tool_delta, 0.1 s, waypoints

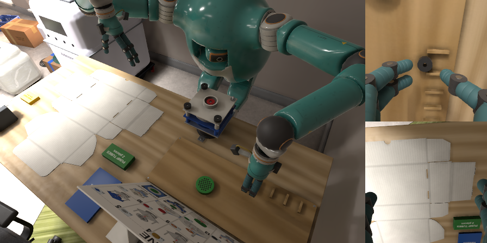R -262 449 709, 0 100 0, 83 0 -56, 126, tips 0 -75 146, 12 74 147, -12 74 147. L 166 612 276, 0 100 0, 56 0 83, 35, tips 0 27 145, 12 -25 147, -12 -26 147. Base. Camera 1406, -5 77 64, 100 7 0

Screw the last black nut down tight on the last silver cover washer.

R500500500500500500500 L500500503500500500499t500500499i500499500m500499499 B499500500
